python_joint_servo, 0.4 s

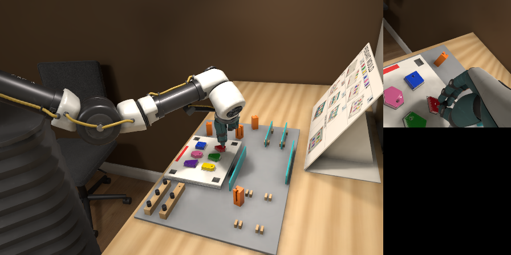R joints 45 6 54 41 -81 -64, 615 -184 65, 2 6 -100, 49 87 6, 2, tips 15 38 124, 24 54 125, 6 56 125, -10 43 56, -22 41 51. Torso joints 440. Base. Camera 222 -856 559, 35 80 -49, 89 -45 -10
arm.servo_j([0.793, 0.112, 0.938, 0.714, -1.421, -1.114])
arm.gripper.move(0.002)
arm.move_thumb(0.015, 0.038, 0.124)
arm.move_index(0.024, 0.054, 0.125)
arm.move_middle(0.006, 0.056, 0.125)
arm.move_ring(-0.010, 0.043, 0.056)
arm.move_little(-0.022, 0.041, 0.051)
torso.move(0.440)
base.move(0.000, 0.000, 0.000)

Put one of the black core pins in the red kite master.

arm.servo_j([0.798, 0.111, 0.908, 0.715, -1.404, -1.128])
arm.gripper.move(0.000)
arm.move_thumb(0.016, 0.049, 0.120)
arm.move_index(0.022, 0.048, 0.123)
arm.move_middle(0.006, 0.051, 0.122)
arm.move_ring(-0.010, 0.044, 0.055)
arm.move_little(-0.021, 0.041, 0.051)
